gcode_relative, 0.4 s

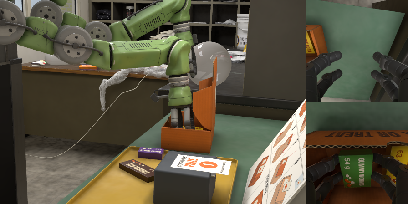R 504 96 27, 17 -5 -98, -4 100 -6, 50, tips 19 -34 146, 18 32 146, -18 32 146, -18 -34 146. L 466 370 176, 20 0 -98, -2 100 0, 53, tips 18 34 147, 18 -34 147, -18 -35 146, -18 35 146. Base. Camera 669 -995 369, -23 95 -22, 97 24 3

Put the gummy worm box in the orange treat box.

T1 G91 G1 X0.3 Y0.3 Z0.1 A0.1 B0.2 C0.1 S44.5
T1 M100 (thumb) 0.0 -11.1 2.4
T1 M100 (index) 0.0 15.3 3.6
T1 M100 (middle) 0.0 15.9 3.7
T1 M100 (ring) 0.0 -16.1 3.7
T2 G91 G1 X0.0 Y0.0 Z0.0 A0.0 B0.0 C0.0 S53.1
